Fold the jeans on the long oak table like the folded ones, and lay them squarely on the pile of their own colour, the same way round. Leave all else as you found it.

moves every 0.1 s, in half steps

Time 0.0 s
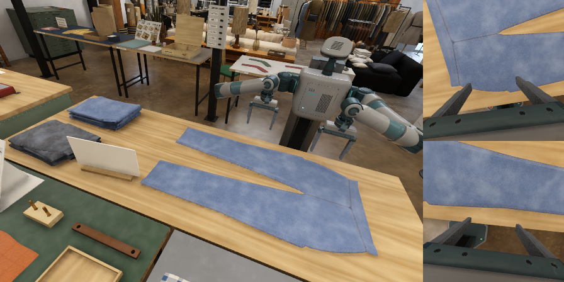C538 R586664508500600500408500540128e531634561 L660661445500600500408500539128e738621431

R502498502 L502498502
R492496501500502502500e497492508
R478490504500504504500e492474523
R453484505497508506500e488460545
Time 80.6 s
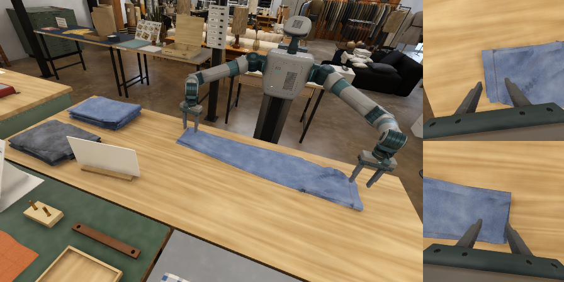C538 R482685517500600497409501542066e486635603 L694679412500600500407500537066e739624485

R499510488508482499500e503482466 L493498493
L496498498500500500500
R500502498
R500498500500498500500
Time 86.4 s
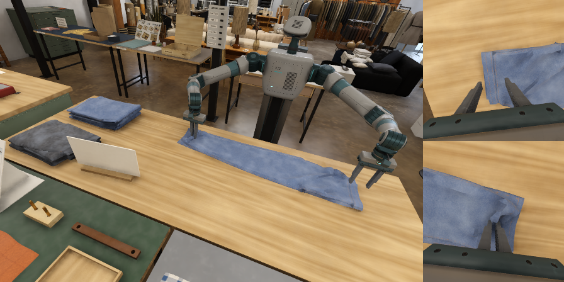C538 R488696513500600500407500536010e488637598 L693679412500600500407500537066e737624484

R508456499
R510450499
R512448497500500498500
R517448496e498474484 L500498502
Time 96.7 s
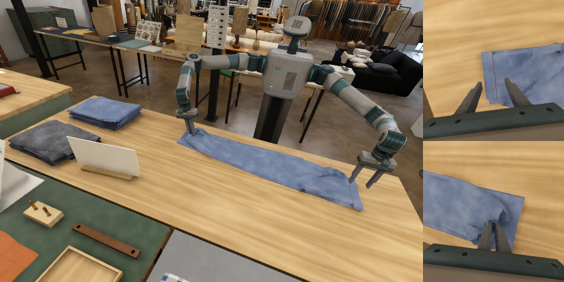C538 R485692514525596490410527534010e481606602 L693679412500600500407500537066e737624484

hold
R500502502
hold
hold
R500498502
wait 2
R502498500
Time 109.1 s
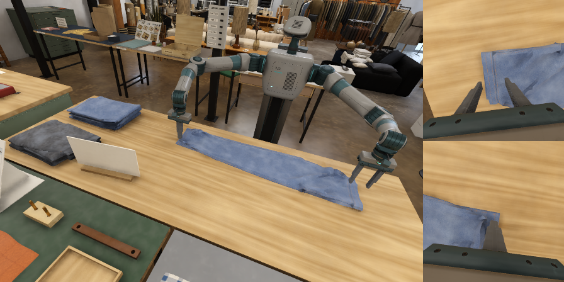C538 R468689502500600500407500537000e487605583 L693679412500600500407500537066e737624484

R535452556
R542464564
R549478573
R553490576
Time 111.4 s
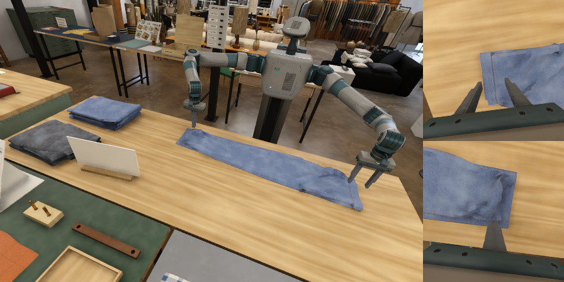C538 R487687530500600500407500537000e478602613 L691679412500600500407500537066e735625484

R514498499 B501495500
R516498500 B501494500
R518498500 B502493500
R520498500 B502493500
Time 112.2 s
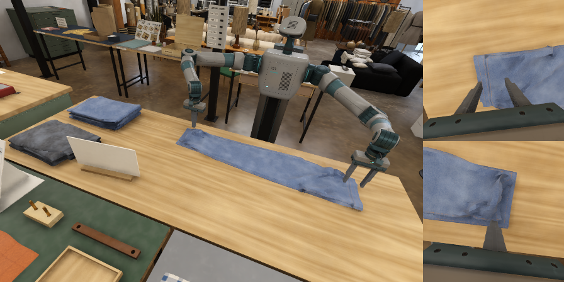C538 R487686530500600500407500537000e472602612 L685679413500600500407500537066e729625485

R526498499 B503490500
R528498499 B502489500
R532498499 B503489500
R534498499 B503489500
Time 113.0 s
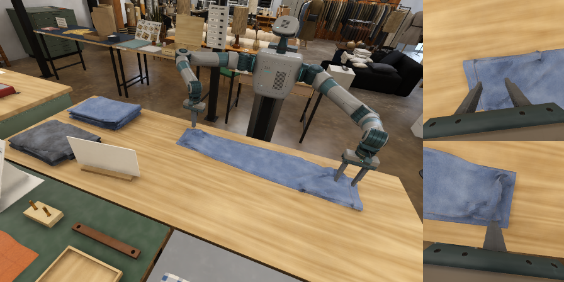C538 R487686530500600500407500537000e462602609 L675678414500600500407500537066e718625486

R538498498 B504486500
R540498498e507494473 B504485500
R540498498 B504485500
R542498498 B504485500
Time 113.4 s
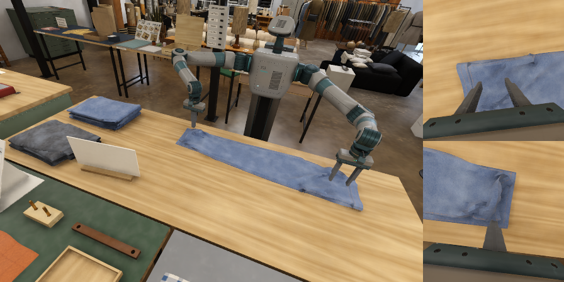C538 R486686530500600500407500537000e456601607 L668679414500600500407500537066e712625487

R545498496 B504485500
R545498496 B504485500
R545498496 B504484500
R545498496 B504484500
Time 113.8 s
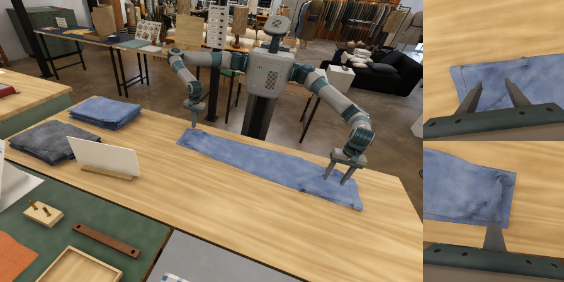C538 R487686529500600500407500537000e450601604 L661679415500600500407500537066e705625487

R544500498 B504484500
R546500499 B505484499
R549498497 B505483499
R547498497 B504483500
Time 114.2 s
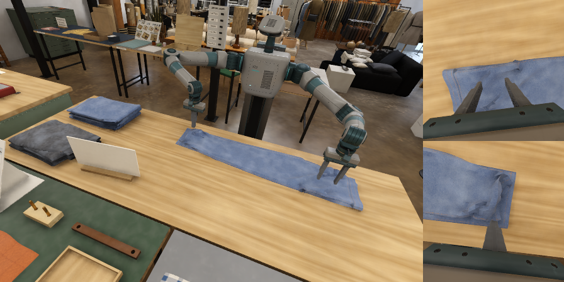C538 R487686529500600500407500537000e444601601 L653679416500600500407500537066e697625488

R547498497 B504483500
R546498499e511494465 B505483500
R549498497 B505483500
R547500495 B504483500
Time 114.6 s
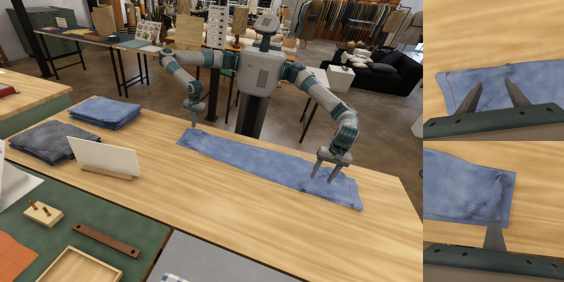C538 R487686530500600500407500537000e438600596 L646678417500600500407500537066e689625489

R549498497 B504484500
R547498497 B505484500
R549498497 B505483500
R547500497 B504483500
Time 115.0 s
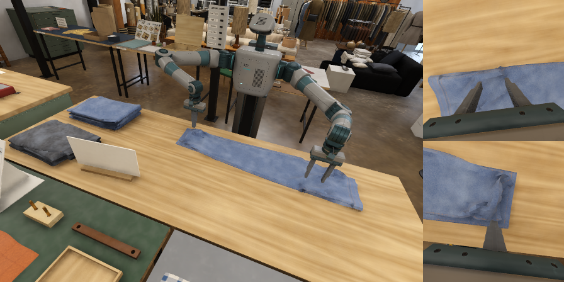C538 R487686529500600500407500537000e432600592 L638679417500600500407500537066e682625490

R544498498 B504484500
R546498499 B504484499
R547498497 B504484500
R545498496500498500500 B504484500
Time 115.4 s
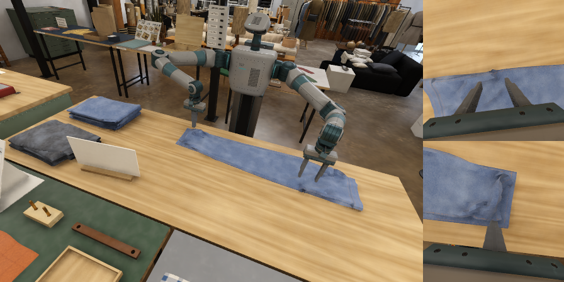C538 R487686529500600500407500537000e428600587 L631679419500600500407500537066e674625491

R543498496e520496462 B505484500
R542498498e520494464 B505485500
R542498498 B504485500
R542498498 B503485499
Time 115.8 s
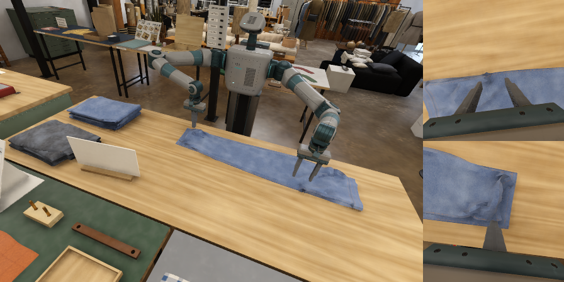C538 R487687529500600500407500536000e424599582 L624679419500600500407500537066e667625492

R540498498 B504486500
R538498500 B504487500
R538500498 B504487500
R538500498 B503487500
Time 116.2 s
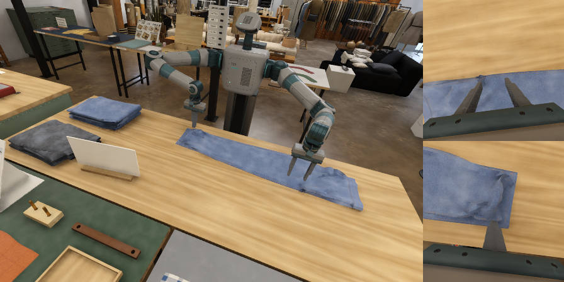C538 R487686529499600500407499536000e420600577 L617679420500600500407500537066e661625492

R534498497 B503487500
R534498499 B503488500
R532498499 B503488500
R532498497 B503489500
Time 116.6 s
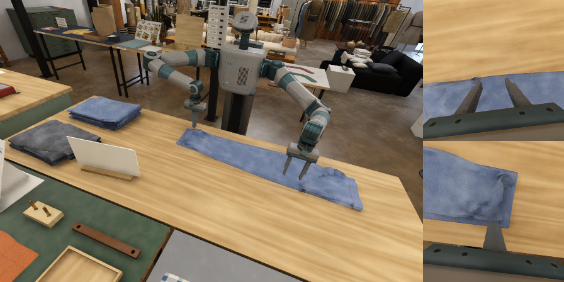C538 R488686529500600500407499536000e418600573 L612679421500600500407500537066e656625493

R530498499 B503490500
R526498499 B503490499
R526498499 B503490500
R524498500 B502491500
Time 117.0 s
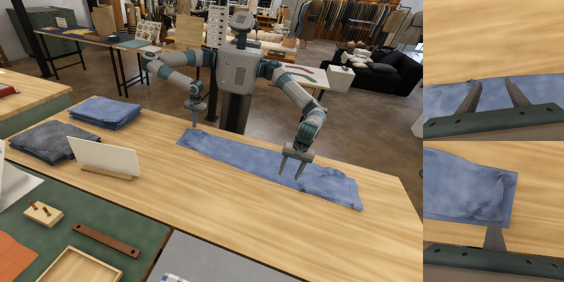C538 R488686529499600500407499536000e416600570 L607679421500600500407500537066e651625493

R522500500 B502492500
R522498500e516496481 B502493500
R520498500 B502493500
R518498500 B502494500
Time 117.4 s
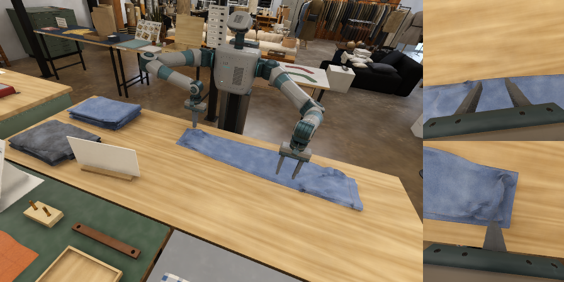C538 R488686529499600500407499536000e415600568 L604679421500600500407500537066e647625494

R516498502 B502494500
R514498501 B501495500
R512500501 B501496500
R510498501 B501497500
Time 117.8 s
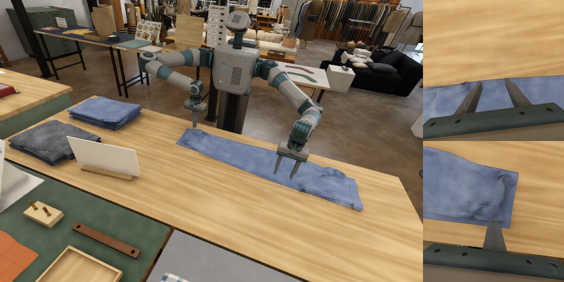C538 R488686529500600500407500536000e415600566 L601679422500600500407500537066e645625494

R510498501 B501497500
B500498500
R504500502 B500498500
hold
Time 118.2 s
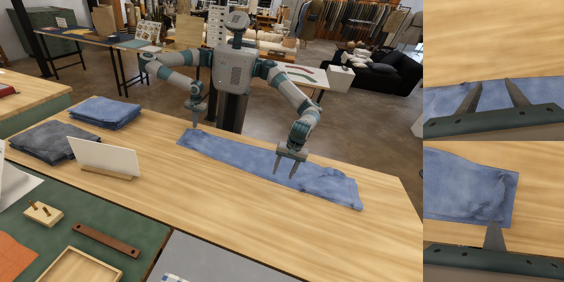C538 R488686529500600500407499537000e414600565 L600679422500600500407500537066e644625494

R502498502
hold
hold
R500498502500504500540 L487494509500496500478e490492497
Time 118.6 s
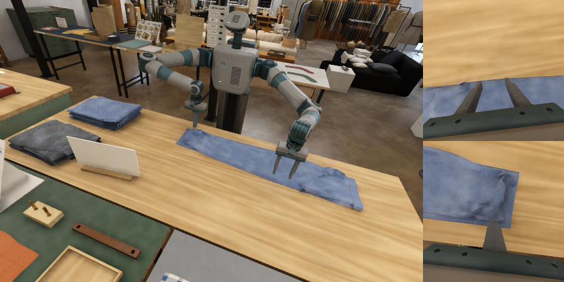C538 R489686529500600500407500536000e414600565 L600679422500600500407500537066e644625494

R498498504498508500540 L472488517502490498500e486482495
R498498504496516498540 L453484528502484498500e481480490
R498500504496520498540 L438480536504480498500e475488490
R498498502496526498540 L421474543504476498500e467488487
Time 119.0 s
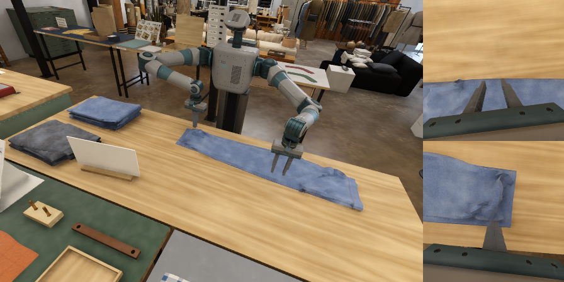C538 R489686529500600499410501543012e414599566 L594677425501600501405500530044e643622493

R498496502496528498532 L413472548504472498500e462482482
R498496504494530497500 L406472553504470496500e456482482
R498496504494530497500 L406472553506470497500e455476484
R498496504494530497500 L404474555506470497500e450470481
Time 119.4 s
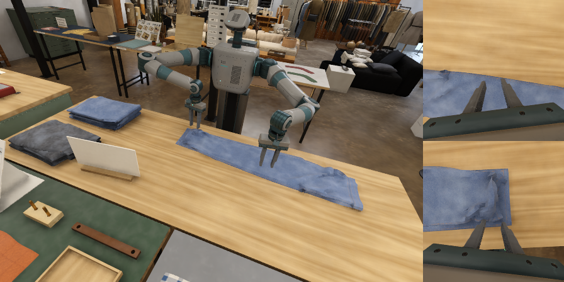C538 R488686529501600496418503557044e413600567 L580673433502600504401502514044e637620491

R500496502494532497500 L406474553506470499500e450466481
R500496502494532497500 L406476553504470496500e447466483
R500496502494530497500 L406478553504470496500e439472482
R500496502496530498500 L406478555504470496500e439470484
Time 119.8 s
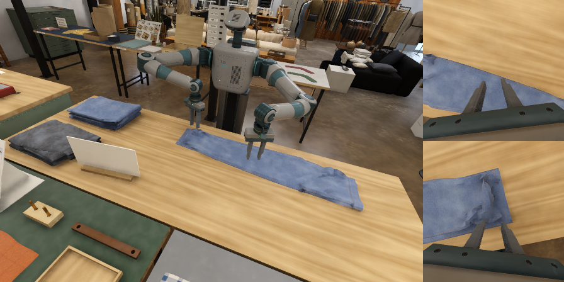C538 R488686529501600493430506571044e412601568 L564669441503600506400503497044e629614488

R498496502496530498500 L408482555504470496500e439472486
R498496502494532497500 L408484555504470496500
R498496502494532497500 L408486553504470496500
R498496504494532497500 L408490553504470496500e429484491
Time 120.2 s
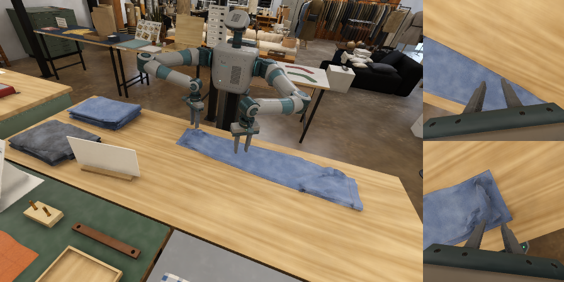C538 R488685529501599490444509582044e411601569 L549667450504599509402506479044e619610486

R498496504494530499500 L408492555504470496500e428480493
R500496502494530499500 L408494555504468496500e426484495
R500498502496530498500 L408498555505468494500
R500498502496530498500 L410502556503468494500
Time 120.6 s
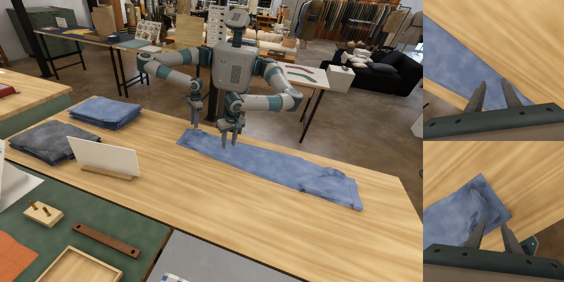C538 R488685529500599487459512591044e411602569 L533666459505599513408510462044e608607485

R498496502494532497500 L410506556503470494500
R500496504494532497500 L410508558503470494500
R500494504494530497500 L410512558503470494500
R500496502494530497500 L412514556503468494500
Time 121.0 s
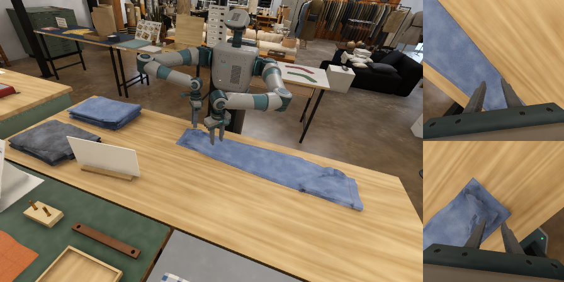C538 R487685530499599484476515596044e410603570 L518668468507599515416514447044e594608486

R500496502494530497500 L412518556501468494500
R500496502494532497500 L412520556501468494500
R500496502496530498500 L412520558501470494500
R498496502496530498500 L412522558501470494500
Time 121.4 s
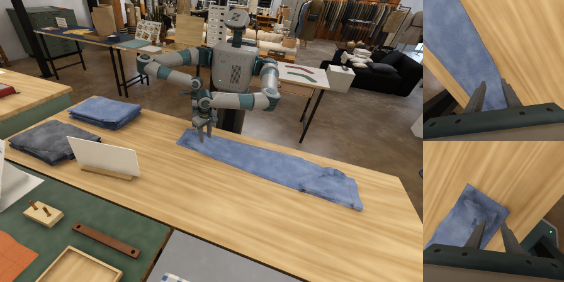C538 R487684530497598482494518598044e410605570 L504671477508598517428518433044e581610488

R500496502496530498500e500502498 L414524558501470494500
R500496502494532499500 L414528558501468494500
R500496502494532499500 L414528558501468494500
R500494502494532499500 L414530558501468494500
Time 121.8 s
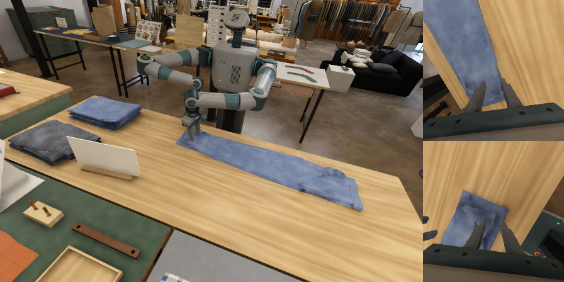C538 R486684530495598480512521597044e411605569 L489676486508598520442521421044e566613493

R500496504494530497500 L414530556501470494500
R500496504496528498500 L420528555501470494500
R500496502496526498500 L427526549501474494500
R500496500496522500500 L442520541500478496500
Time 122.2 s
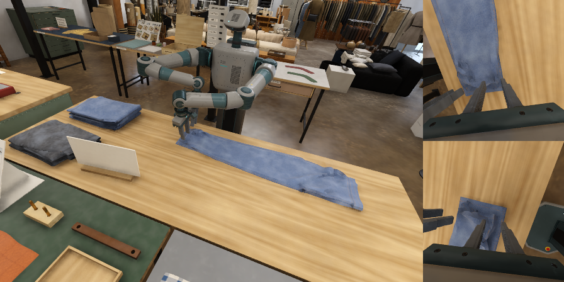C538 R486683530493597478528523593044e411606569 L475681495509597522458524413044e552615500

R502496500496516500500 L457516530500484498500
R502498502498510500500 L474510520
L489504509500494500500
hold
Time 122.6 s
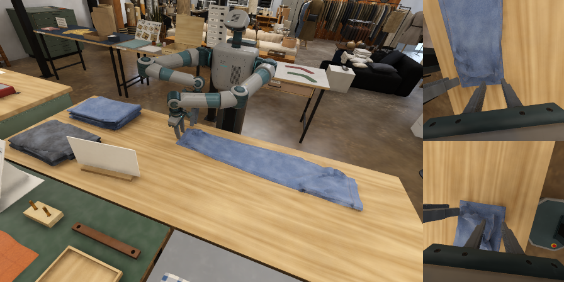C538 R486683530491597477535524590044e411607568 L469683499509597523464524410044e546617504

hold
R502498500
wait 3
L506498503
hold
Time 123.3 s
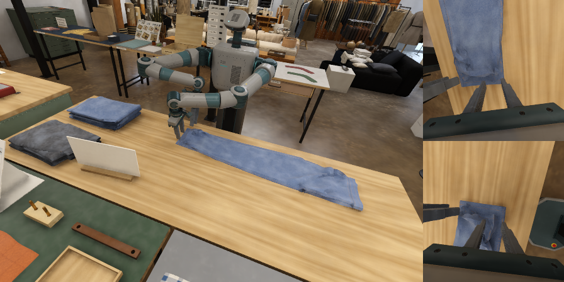C538 R486683530491597477535524590044e411607568 L469683499509597523465524410044e546617504

hold
hold
hold
R502502500500500500494 L502502502500500500494
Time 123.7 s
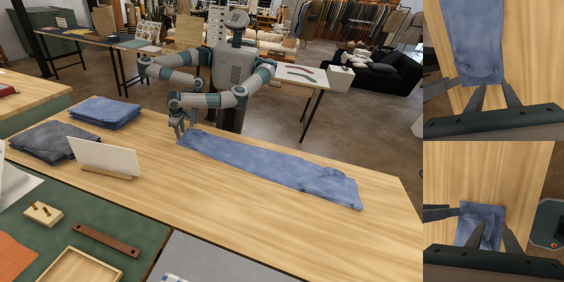C538 R486683530491597477535524590044e411607568 L469683499509597523465524410044e547617504

R500508500 L502510502
R500518498498500502500 L504518504
R498524498 L503526506502500498500
R498530496 L503532508
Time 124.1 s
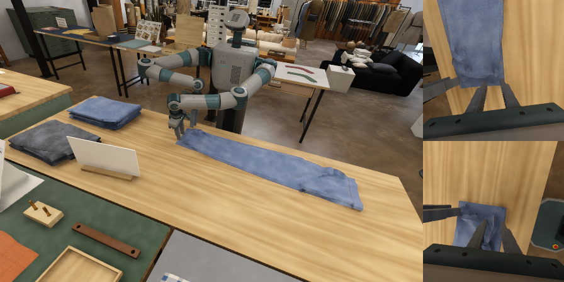C538 R485686530491597477535525590038e411609568 L469687500509597523465525410038e546618504

R497532494496500502500e498520504 L501538508
R497534494 L501538508502500500500
R496532496 L501534508502500500500
R498526498498500502500 L503526508
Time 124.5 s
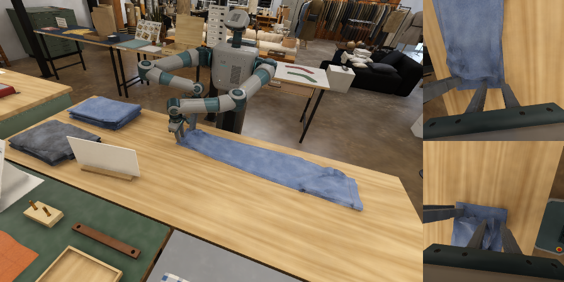C538 R484692528490596475535526590038e411612569 L469693501510596525465527410038e545622505

R498518496 L503520506
L504512504
hold
L502500502
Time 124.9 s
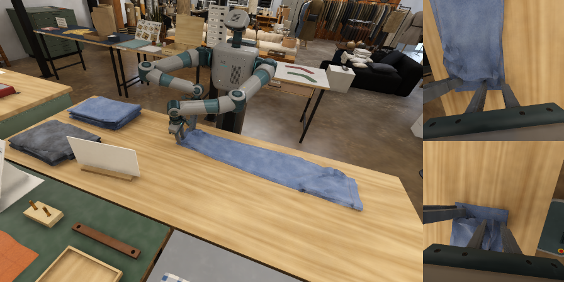C538 R484694528490596475535527590038e412614569 L469695501510596525465527410038e545623506

hold
hold
R502500502500500500493 L502498502502500500493
hold
L504500502
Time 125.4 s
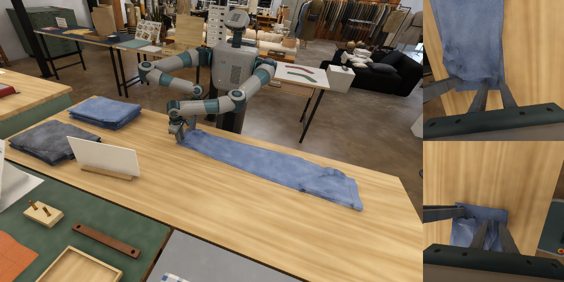C538 R484694528490596475535527590031e411614569 L469695501510596526465527410031e545624506

R502500500498500500493 L504500502500502500493
R504502500 L504502502
R504502502498500500493 L502502502500500500493
R504502502500500500500
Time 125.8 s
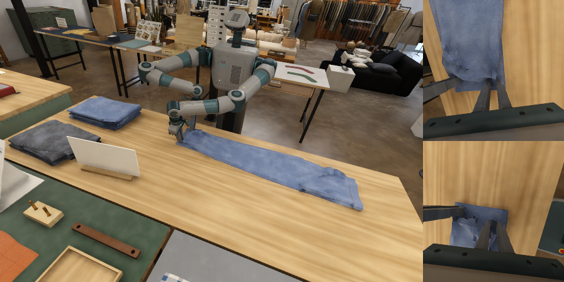C538 R484695528490596474535528589018e411615569 L469696502510596526465528411017e544624506

R502500502500500500493 L502500502502500500494
hold
R502498500500500500497 L504498500500500500496
hold
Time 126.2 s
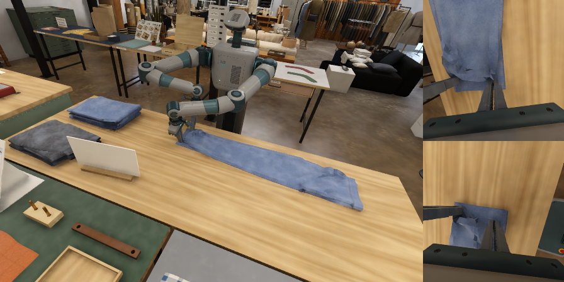C538 R484695528490596474535528589005e411615569 L469696502510596526465528411005e544624507

R502498500500500500497 L504498500500500500497
hold
hold
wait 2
R502498502500500500504 L502500502498500500504
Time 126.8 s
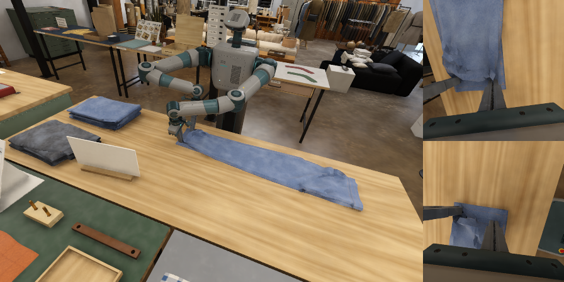C538 R484695528490596474535528589003e411615569 L469696502510596527465529411003e544624507

hold
hold
hold
hold
R502496502500500502500 L502496500
